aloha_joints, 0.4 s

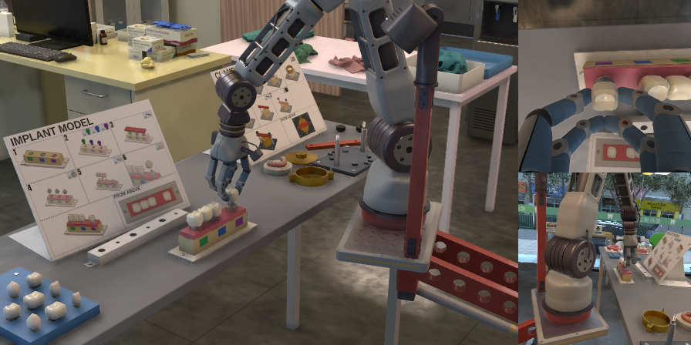R joints -31 11 128 -10 37 -31, 669 195 103, 13 -5 -99, 34 94 0, 24, tips 18 -19 146, 18 21 146, -18 4 141, -18 -6 141. Torso joints 369. Base. Camera 82 1785 826, 28 -88 -37, -95 -30 0
[-0.546, 0.194, 2.227, -0.177, 0.644, -0.537, 0.19, 0.018, -0.019, 0.146, 0.018, 0.021, 0.146, -0.018, 0.004, 0.141, -0.018, -0.006, 0.141, 0.369, 0.000, 0.000, 0.000]

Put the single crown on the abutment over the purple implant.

[-0.547, 0.224, 2.241, -0.191, 0.603, -0.525, 0.07, 0.018, 0.006, 0.134, 0.018, -0.016, 0.127, -0.018, -0.015, 0.129, -0.018, 0.014, 0.130, 0.369, 0.000, 0.000, 0.000]
